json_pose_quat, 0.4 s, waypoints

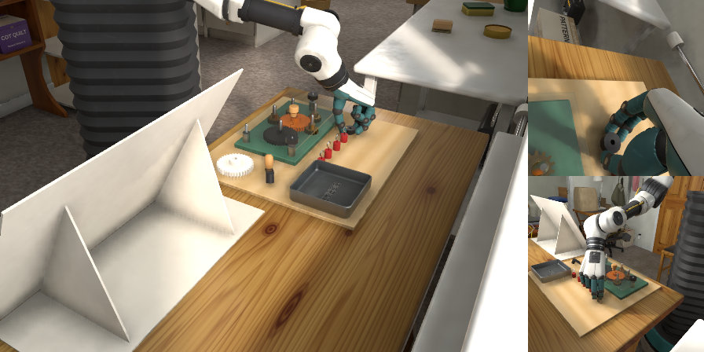R 535 -444 23, 0 0 -100, 96 27 0, 18, tips 15 30 124, 24 64 125, 6 62 125, -10 43 56, -22 42 51. Base. Camera 305 -1421 550, 3 83 -56, 100 -3 1
{"arm": {"position": [0.535, -0.444, 0.023], "rotation": [0.000, 0.603, 0.798, 0.001], "gripper": 0.018, "thumb": [0.015, 0.030, 0.124], "index": [0.024, 0.064, 0.125], "middle": [0.006, 0.062, 0.125], "ring": [-0.010, 0.043, 0.056], "little": [-0.022, 0.042, 0.051]}, "base": [0.000, 0.000, 0.000]}

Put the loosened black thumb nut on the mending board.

{"arm": {"rotation": [0.003, 0.602, 0.798, 0.000], "gripper": 0.016, "thumb": [0.016, 0.030, 0.124], "index": [0.024, 0.063, 0.125], "ring": [-0.010, 0.042, 0.056], "little": [-0.021, 0.041, 0.051]}, "base": [0.000, 0.000, -0.001]}
